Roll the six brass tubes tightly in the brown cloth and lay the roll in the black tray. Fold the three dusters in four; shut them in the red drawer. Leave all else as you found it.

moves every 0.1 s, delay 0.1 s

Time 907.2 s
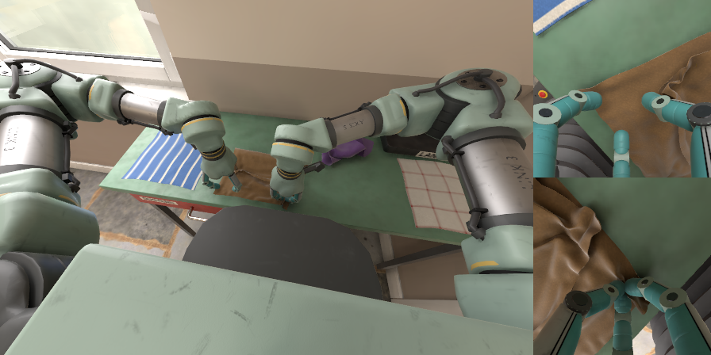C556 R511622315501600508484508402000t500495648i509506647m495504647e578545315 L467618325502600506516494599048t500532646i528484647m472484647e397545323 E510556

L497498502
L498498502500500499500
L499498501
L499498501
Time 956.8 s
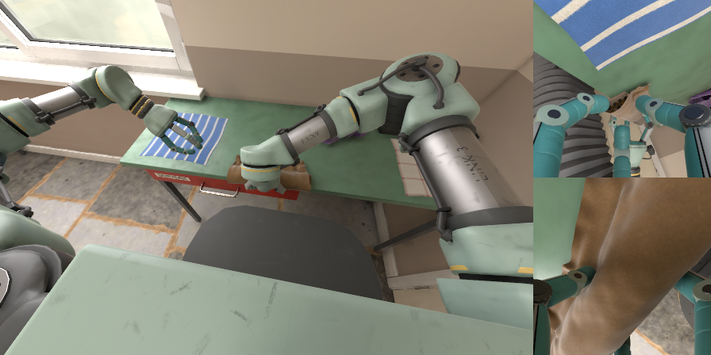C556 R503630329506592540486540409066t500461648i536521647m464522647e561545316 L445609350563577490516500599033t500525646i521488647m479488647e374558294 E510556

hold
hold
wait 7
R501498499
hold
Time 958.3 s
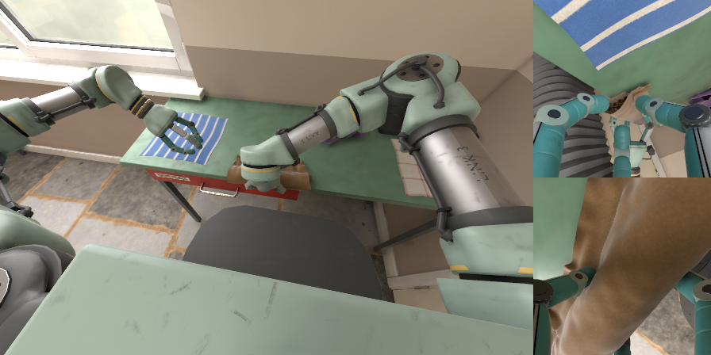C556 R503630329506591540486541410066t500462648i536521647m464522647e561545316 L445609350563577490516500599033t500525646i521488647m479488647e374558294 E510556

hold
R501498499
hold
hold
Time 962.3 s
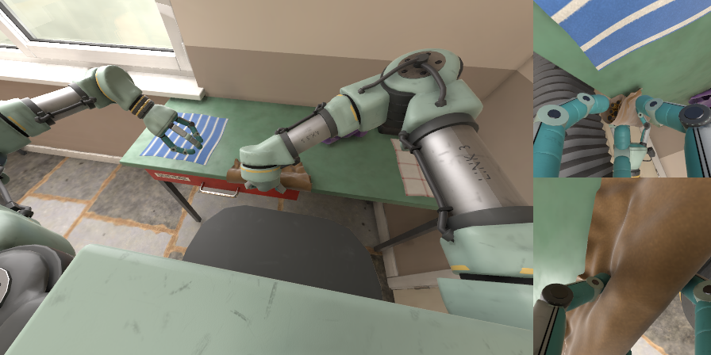C556 R503628329507591541487542410055t500478649i536523647m464523647e561544315 L445609350563577490516500599033t500525646i521488647m479488647e374558294 E510556

hold
R500498499498500501500
R500497500497500501500
R501497501495500501500
R501496501495500501500
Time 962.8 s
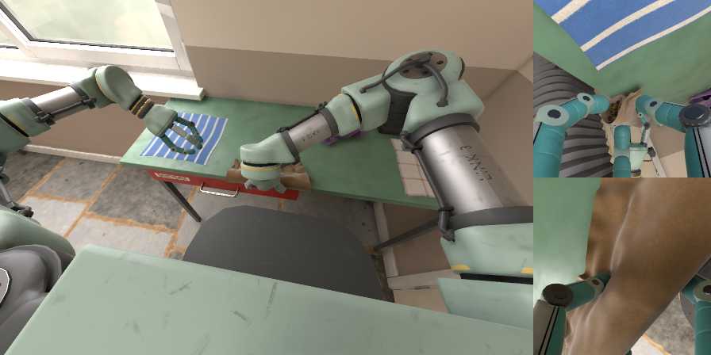C556 R503628329506592540486540409055t500479649i536523647m464523647e562544315 L445609350563577490516500599033t500525646i521488647m479488647e374558294 E510556

hold
hold
hold
hold
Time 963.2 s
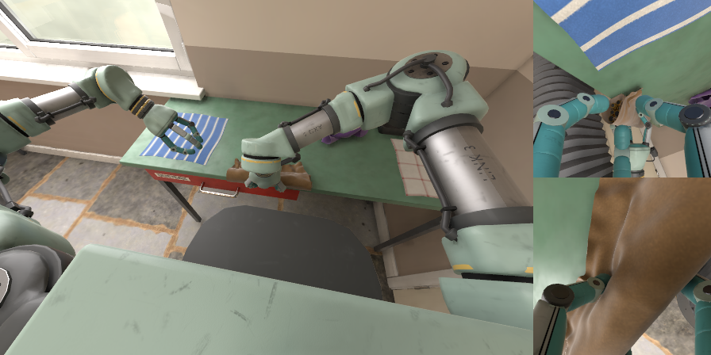C556 R503628329506593536486536408055t500479649i536523647m464523647e563544315 L445609350563577490516500599033t500525646i521488647m479488647e374558294 E510556

hold
hold
hold
hold
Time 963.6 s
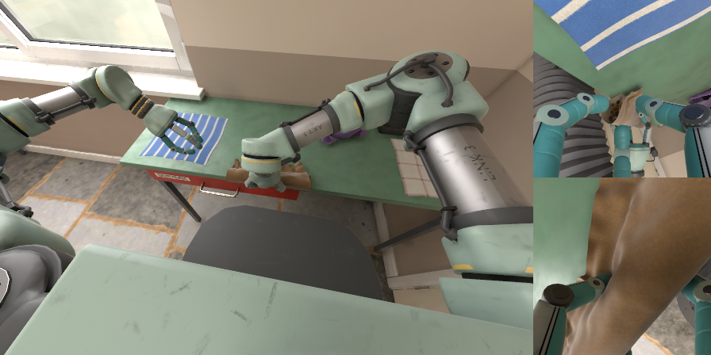C556 R503628329506593536486536408055t500480649i536523647m464523647e563544315 L445609350563577490516500599033t500525646i521488647m479488647e374558294 E510556

Rt500509498
Rt500514497
hold
hold
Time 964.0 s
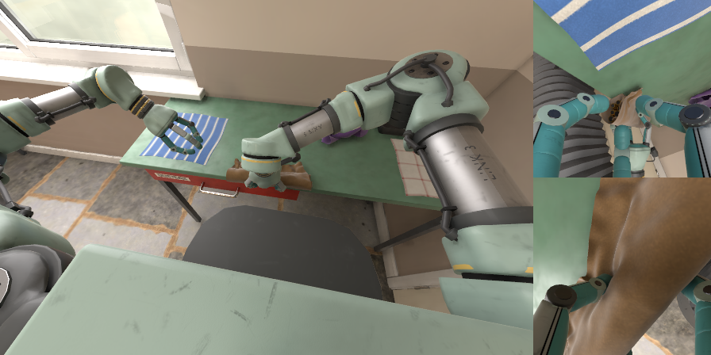C556 R503628329506593536486537408054t500482649i536523647m464524647e563544315 L445609350563577490516500599033t500525646i521488647m479488647e374558294 E510556

Rm501494500
Rm501490499
Rm502486499
Rm502483498
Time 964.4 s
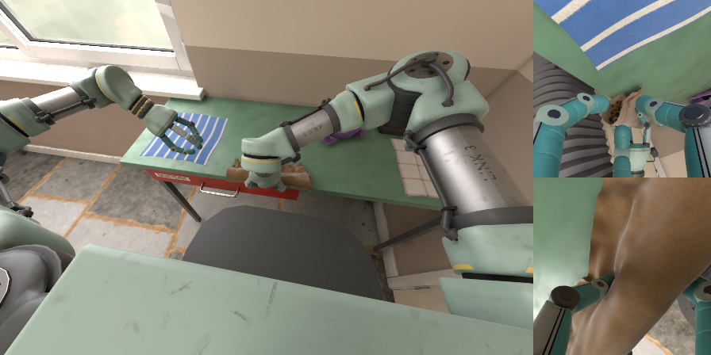C556 R503628329506593536486537408053t500483650i536524647m463524647e563544315 L445609350563577490516500599033t500525646i521488647m479488647e374558294 E510556

Rm503483497
Rm505485497
Rm505491498
Rm506495499
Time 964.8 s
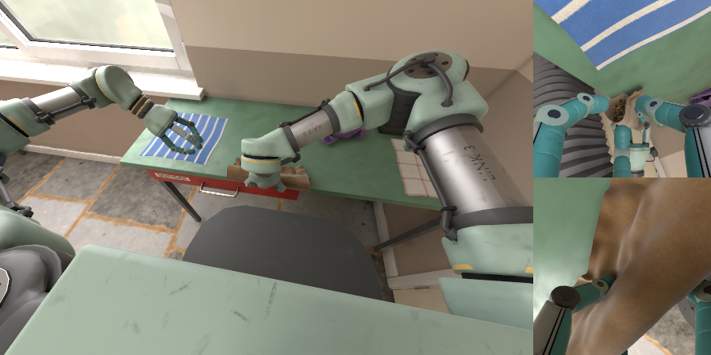C556 R503628329506593536486536408051t500483650i536524647m463516646e563544315 L445609350563577490516500599033t500525646i521488647m479488647e374558294 E510556

Rm507499499
Rm506502500
Rm502503500
Rm498501501
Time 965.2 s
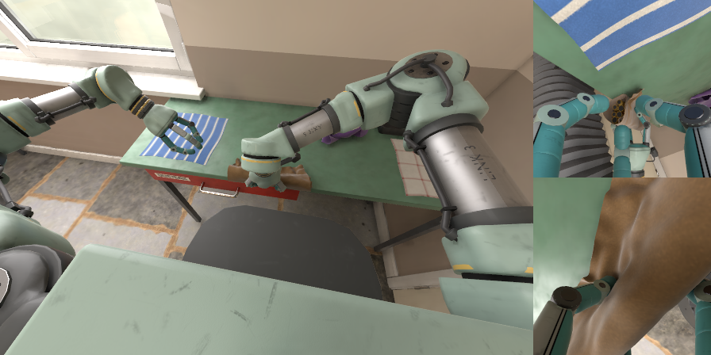C556 R503628329506593536486537408048t500486649i536524647m468521646e563544315 L445609350563577490516500599033t500525646i521488647m479488647e374558294 E510556

Rm496499501
Rm497498500
hold
hold
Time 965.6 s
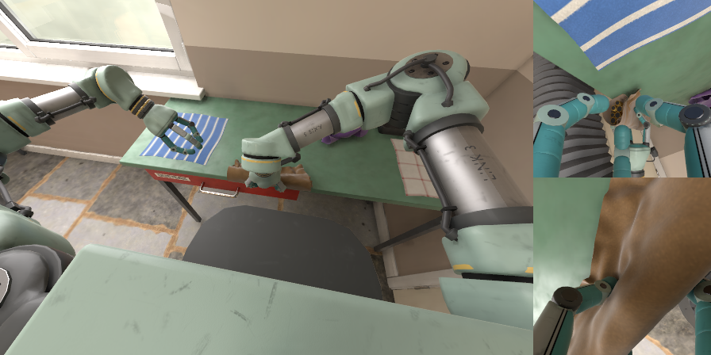C556 R503628329505593536486537408049t500487649i536524647m465523647e563544315 L445609350563577490516500599033t500525646i521488647m479488647e374558294 E510556

Rm499498500
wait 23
R501498499499500500500
R501498500498500500500
hold
R501497500498500500500
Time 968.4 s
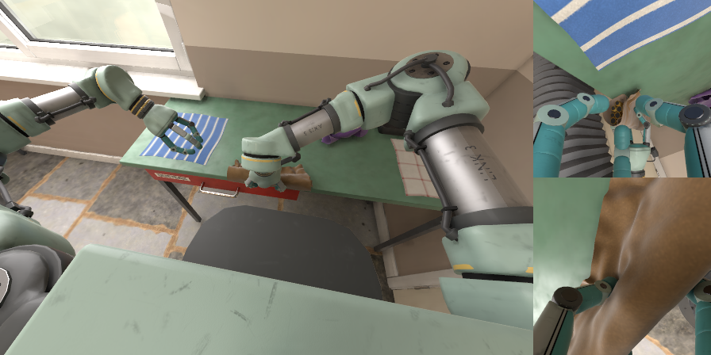C556 R503628330506593535486536408049t500487648i536524647m465523647e564544315 L445609350563577490516500599033t500525646i521488647m479488647e374558294 E510556

R501497500
hold
hold
hold
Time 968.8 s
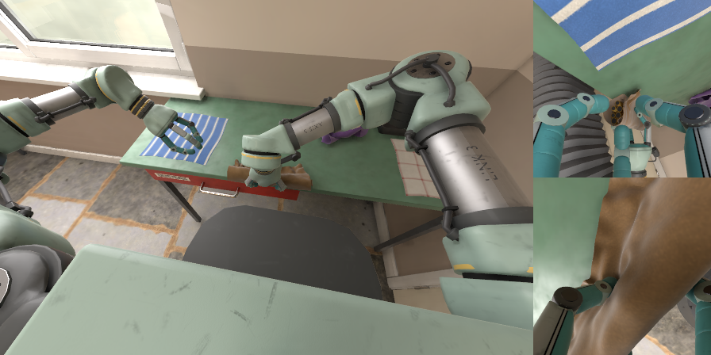C556 R503627330506594534486534407050t500487648i536524647m465523647e564544315 L445609350563577490516500599033t500525646i521488647m479488647e374558294 E510556

hold
hold
hold
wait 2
Rt500514493
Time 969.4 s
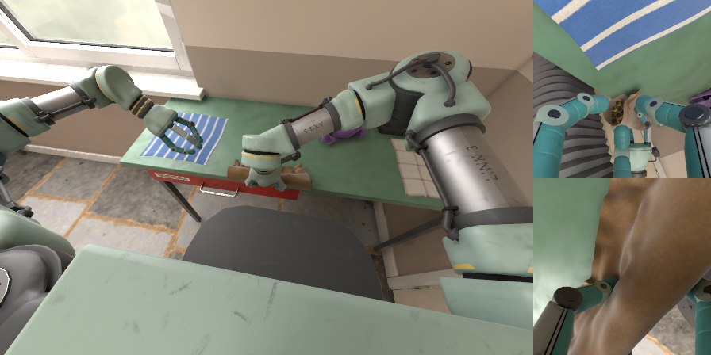C556 R503627330506594534486534407050t500487648i536524647m465523647e564544315 L445609350563577490516500599033t500525646i521488647m479488647e374558294 E510556

hold
hold
hold
hold
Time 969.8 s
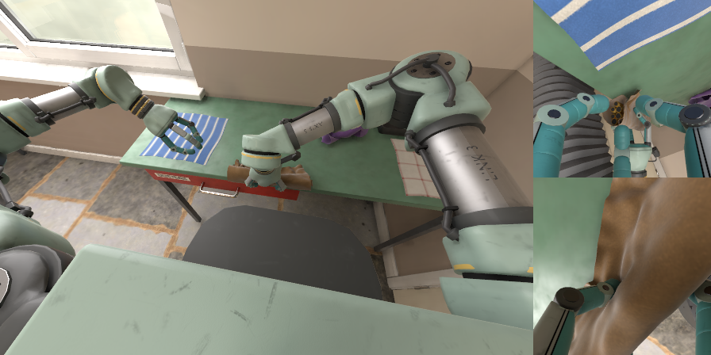C556 R503627330506594534486534407048t500491647i536525647m464525647e564544315 L445609350563577490516500599033t500525646i521488647m479488647e374558294 E510556

hold
hold
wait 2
R500497499498500501500
R500496499497500501500
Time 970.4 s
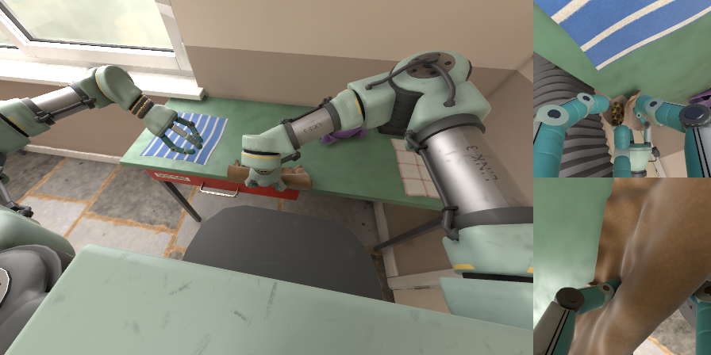C556 R503627330506594534486534407048t500491647i536525647m464525647e564544315 L445609350563577490516500599033t500525646i521488647m479488647e374558294 E510556

R501494499494500501500
R501493500493500501500
R501491500492500502500
R501491501491500502500
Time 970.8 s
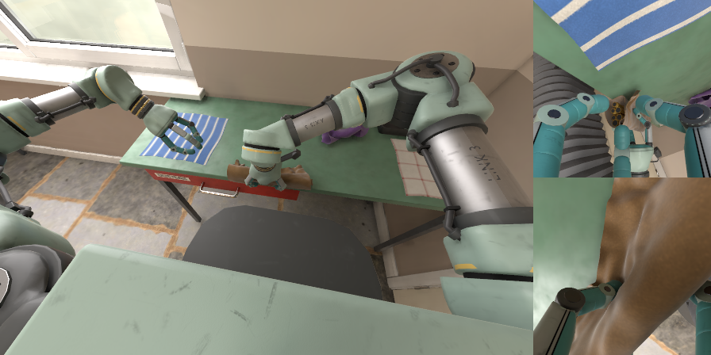C556 R503627330505595529486530406047t500493646i536525647m464525647e565544315 L445609350563577490516500599033t500525646i521488647m479488647e374558294 E510556

R501490501491500502500
R501489502491500501500
R501489502491500501500
R501488502491500501500
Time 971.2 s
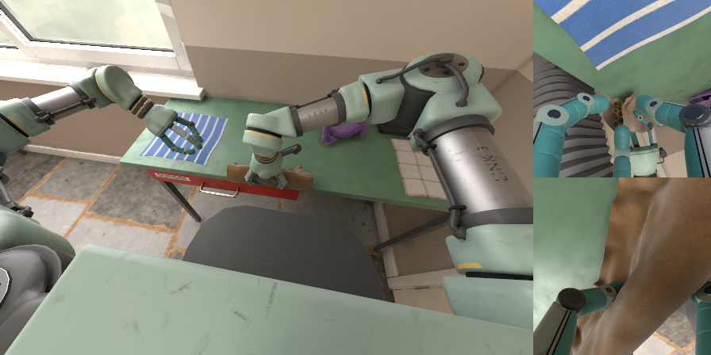C556 R503625330503598520485520403046t500495645i537525647m464525647e568544315 L445609350563577490516500599033t500525646i521488647m479488647e374558294 E510556

R501489502491500502500
R501489503492500502500
R501489503494500502500
R502488503496500501500
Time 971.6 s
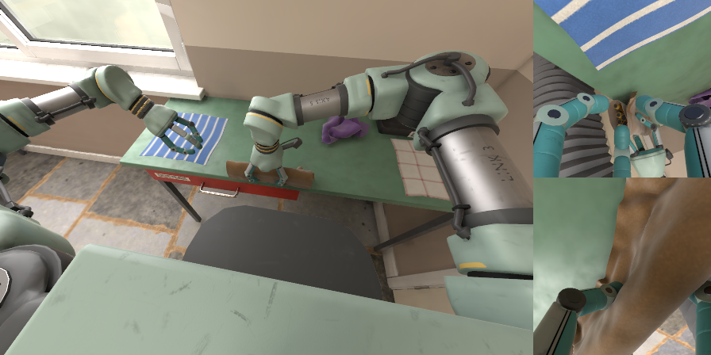C556 R503622331502599511485511402046t500495645i537525647m464525647e569544315 L445609350563577490516500599033t500525646i521488647m479488647e374558294 E510556

R502488503
R502488503
R501488503
R501488504
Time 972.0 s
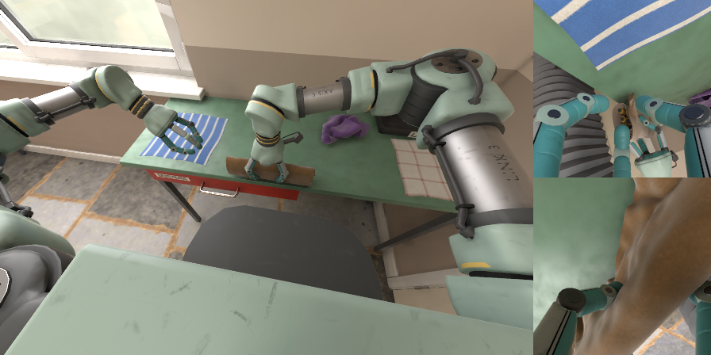C556 R503619332501600507485507401046t500495645i537525647m464525647e570543314 L445609350563577490516500599033t500525646i521488647m479488647e373558294 E510556

R501488504
R502488504
R502488503
R502488503
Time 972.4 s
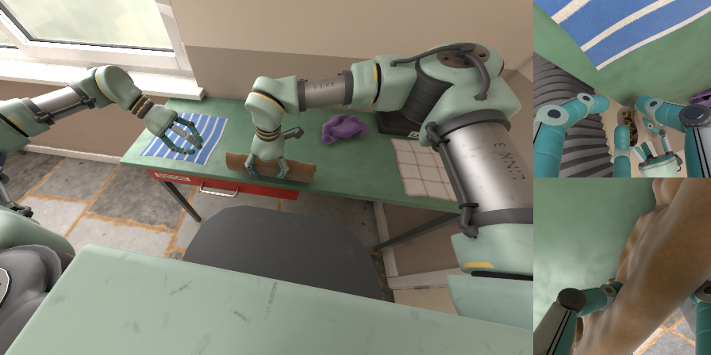C556 R503616334501600507485507401046t500495645i537525647m464525647e570541314 L445609350563577490516500599033t500525646i521488647m479488647e373558294 E510556

R502488503
R501488503
R501487503
R501487503
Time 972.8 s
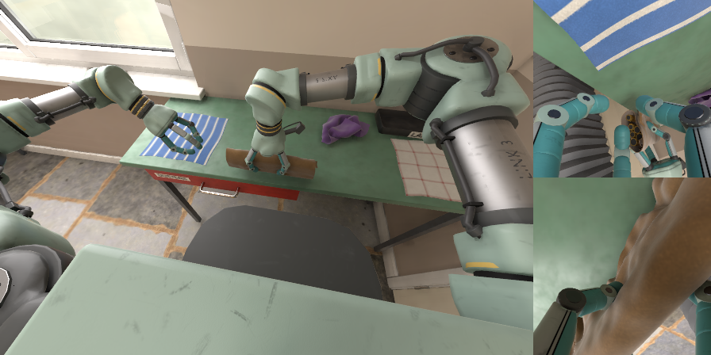C556 R504613335501600507485507401046t500495645i537525647m464525647e570539314 L445609350563577490516500599033t500525646i521488647m479488647e373558294 E510556

R502488503
R502488503
R502490503
R501491502
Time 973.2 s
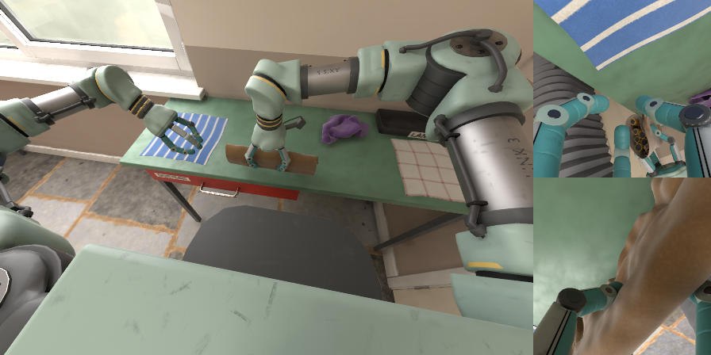C556 R504610337501600507485507401046t500495645i537525647m464525647e570537313 L445609350563577490516500599033t500525646i521488647m479488647e373558294 E510556

R501493501
hold
hold
hold
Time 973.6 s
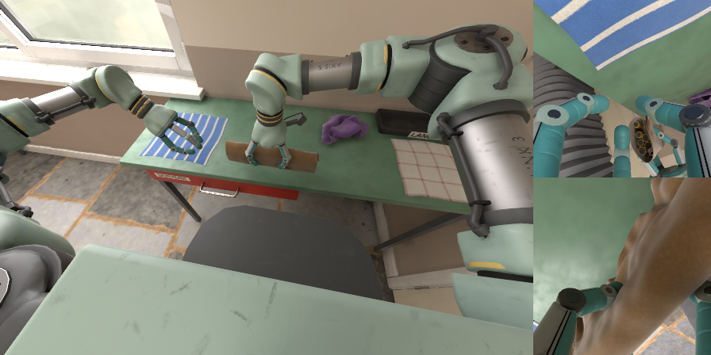C556 R504609337501600507485507401046t500495645i537525647m464525647e570536313 L445609350563577490516500599033t500525646i521488647m479488647e373558294 E510556

hold
R501495498499500500500
R502493498
R503489497498501500500
R504486496497501500500
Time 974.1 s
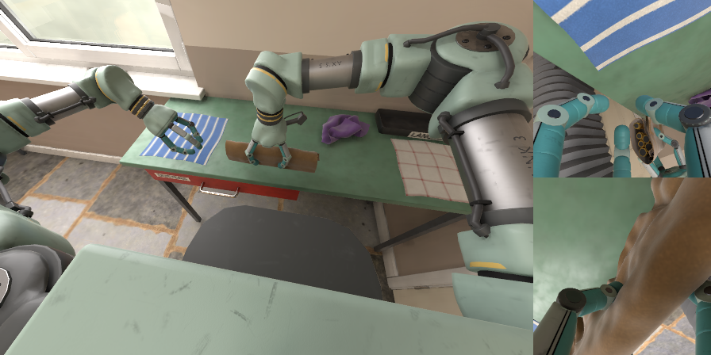C556 R504608337501600506485506401046t500495645i537525647m464525647e570536313 L445609350563577490516500599033t500525646i521488647m479488647e373558294 E510556

R505484495
R505483495497500500500
R505482496497500501500
R505482496496500501500
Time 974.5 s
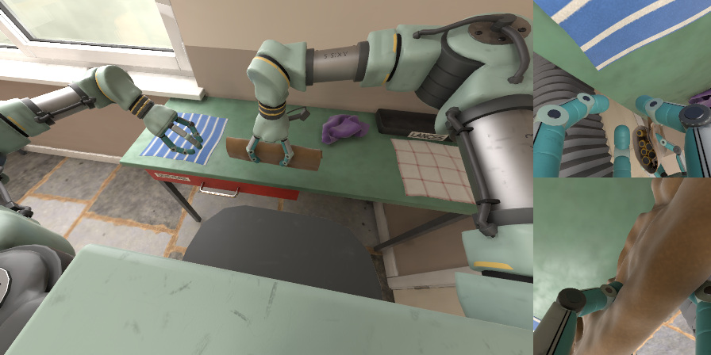C556 R506604336501600504484504401046t500495645i537525647m464525647e571533312 L445609350563577490516500599033t500525646i521488647m479488647e373558294 E510556

R505485497
R504488497
R503491497499500500500
R502494498
